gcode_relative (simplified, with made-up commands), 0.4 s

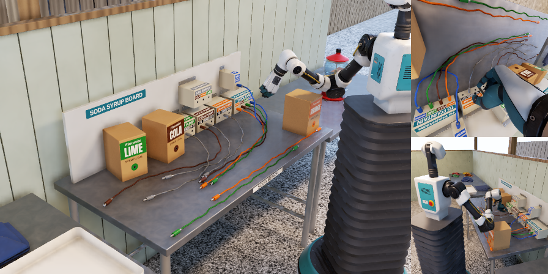R 419 -429 233, 32 -74 -60, 33 68 -65, 11, tips 15 29 124, 15 65 125, 7 44 74, -10 40 66, -21 39 59. Base. Camera 1039 1694 1053, -13 -89 -44, -99 14 1

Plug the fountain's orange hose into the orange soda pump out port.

G91 G1 X0.0 Y0.0 Z0.0 A0.0 B0.0 C0.0 S10.5
M100 (base) 68.8 37.1 3.6
